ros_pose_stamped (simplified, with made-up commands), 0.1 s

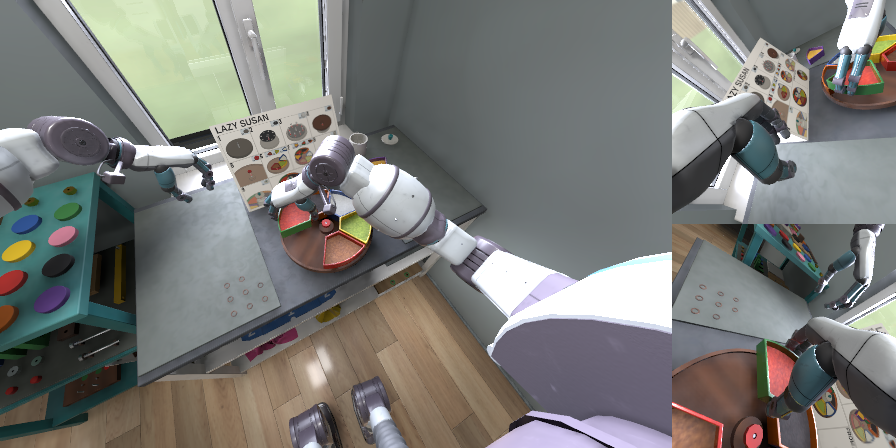R 615 -57 125, 14 -6 -99, 41 91 0, 94, tips 21 1 154, 30 115 155, 5 116 155. L 749 184 197, 0 0 -100, -53 85 0, 42, tips 22 -27 153, 34 -89 155, 9 -90 155. Base. Head -22 56. Camera 202 -26 673, 51 -20 -83, -37 -93 0
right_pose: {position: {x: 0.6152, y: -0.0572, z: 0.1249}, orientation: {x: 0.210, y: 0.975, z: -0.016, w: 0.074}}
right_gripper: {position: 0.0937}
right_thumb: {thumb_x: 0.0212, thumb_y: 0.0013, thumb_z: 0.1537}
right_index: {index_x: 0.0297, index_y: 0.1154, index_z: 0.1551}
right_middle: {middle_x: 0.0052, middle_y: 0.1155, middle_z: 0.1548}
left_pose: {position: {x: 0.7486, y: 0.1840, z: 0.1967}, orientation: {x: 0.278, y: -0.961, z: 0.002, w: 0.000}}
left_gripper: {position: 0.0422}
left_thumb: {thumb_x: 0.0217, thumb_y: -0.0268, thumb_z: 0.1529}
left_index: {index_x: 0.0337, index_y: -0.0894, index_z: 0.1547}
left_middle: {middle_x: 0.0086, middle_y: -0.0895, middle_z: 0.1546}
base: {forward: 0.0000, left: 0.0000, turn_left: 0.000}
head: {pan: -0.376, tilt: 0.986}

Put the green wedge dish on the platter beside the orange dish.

right_pose: {position: {x: 0.6113, y: -0.0555, z: 0.1191}, orientation: {x: 0.206, y: 0.975, z: -0.016, w: 0.078}}
right_gripper: {position: 0.0791}
right_thumb: {thumb_x: 0.0216, thumb_y: 0.0225, thumb_z: 0.1544}
right_index: {index_x: 0.0291, index_y: 0.1018, index_z: 0.1561}
right_middle: {middle_x: 0.0055, middle_y: 0.1080, middle_z: 0.1547}
left_pose: {position: {x: 0.7485, y: 0.1838, z: 0.1970}, orientation: {x: 0.278, y: -0.961, z: 0.002, w: 0.000}}
left_gripper: {position: 0.0427}
left_thumb: {thumb_x: 0.0218, thumb_y: -0.0269, thumb_z: 0.1529}
left_index: {index_x: 0.0336, index_y: -0.0894, index_z: 0.1547}
base: {forward: 0.0000, left: 0.0001, turn_left: 0.000}
head: {pan: -0.373, tilt: 0.986}
